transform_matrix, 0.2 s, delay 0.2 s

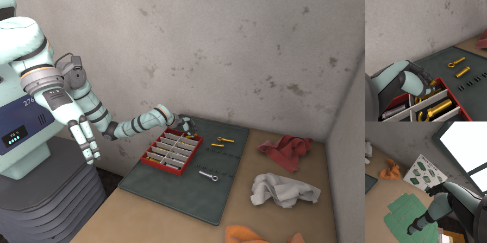R 436 -98 1183, 0 0 -100, 89 -45 0, 81, tips 13 -10 103, 18 89 104, 3 90 105. L 495 406 853, 49 1 -87, -8 -100 -6, 6, tips 14 -28 104, 20 -47 105, 6 -46 105. Camera 734 -326 1439, -30 77 -56, 94 34 -4
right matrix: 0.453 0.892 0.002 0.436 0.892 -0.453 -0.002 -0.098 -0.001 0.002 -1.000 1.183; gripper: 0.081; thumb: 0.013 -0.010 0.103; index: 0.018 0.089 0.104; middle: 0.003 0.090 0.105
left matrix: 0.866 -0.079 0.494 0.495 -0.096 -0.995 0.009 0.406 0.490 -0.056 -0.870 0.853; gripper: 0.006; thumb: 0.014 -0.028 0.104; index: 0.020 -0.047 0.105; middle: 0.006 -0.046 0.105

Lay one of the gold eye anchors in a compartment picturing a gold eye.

left matrix: 0.866 -0.079 0.494 0.495 -0.096 -0.995 0.009 0.406 0.491 -0.056 -0.870 0.848; gripper: 0.000; thumb: 0.016 -0.046 0.097; index: 0.018 -0.039 0.102; middle: 0.005 -0.037 0.100
